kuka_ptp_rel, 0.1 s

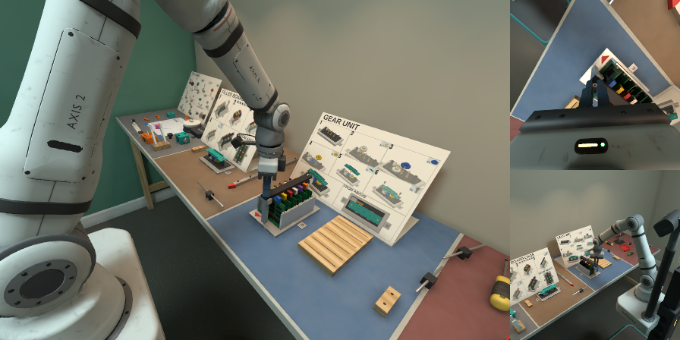R joints -10 23 115 0 42 50, 521 80 129, 0 0 -100, 65 76 0, 8. Torso joints 484. Base. Camera 171 -338 517, 51 70 -51, 82 -58 3

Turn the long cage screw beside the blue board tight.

PTP_REL {A1 0.07, A2 0.00, A3 0.01, A4 0.18, A5 -0.03, A6 12.70}
GRIP(0.4)
